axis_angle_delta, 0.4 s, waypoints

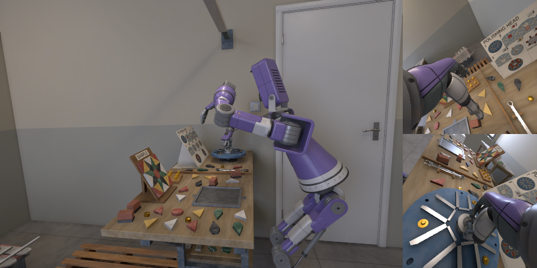R 430 -442 89, -1 -1 -100, 46 89 -1, 6, tips 17 31 106, 18 61 108, 6 43 72, -10 40 64. L 478 -79 343, 0 0 -100, -100 0 0, 96, tips 15 12 123, 21 -106 124, 4 -106 125, -13 -107 122. Base. Camera 228 1347 480, 22 -96 -15, -98 -21 -5

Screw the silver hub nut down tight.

right position: -0.1 -0.2 0.0; rotation: 0.01 -0.01 -1.00 45.7; gripper: 0.0; thumb: 0.1 1.0 -0.5; index: 0.2 -1.1 -0.6; middle: 0.0 0.0 -0.4; ring: 0.0 0.0 -0.4
left position: 0.0 0.1 0.0; rotation: 0.81 0.38 0.44 0.1
base: 0.0 0.0 0.0
